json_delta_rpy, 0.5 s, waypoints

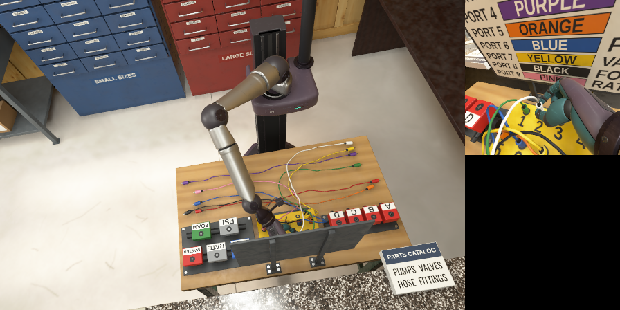R 660 -26 112, -1 68 -73, 100 2 0, 4, tips 15 34 124, 16 60 125, 7 45 63, -10 43 56, -22 41 51. Base. Camera 1012 -174 1408, -51 -4 -86, 12 99 -12

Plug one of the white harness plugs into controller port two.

{"arm": {"position": {"x": 1.5, "y": 0.1, "z": -11.6}, "rotation": {"roll": -0.2, "pitch": -0.1, "yaw": -0.3}, "grip": 0.00, "thumb": {"thumb_x": 1.0, "thumb_y": 5.0, "thumb_z": -1.0}, "index": {"index_x": 1.0, "index_y": -4.0, "index_z": -1.0}, "middle": {"middle_x": 0.0, "middle_y": -1.0, "middle_z": 1.0}, "ring": {"ring_x": 0.0, "ring_y": -1.0, "ring_z": 1.0}, "little": {"little_x": 0.0, "little_y": 0.0, "little_z": 0.3}}, "base": {"forward": -0.1, "left": -0.1, "turn_left": 0.0}}
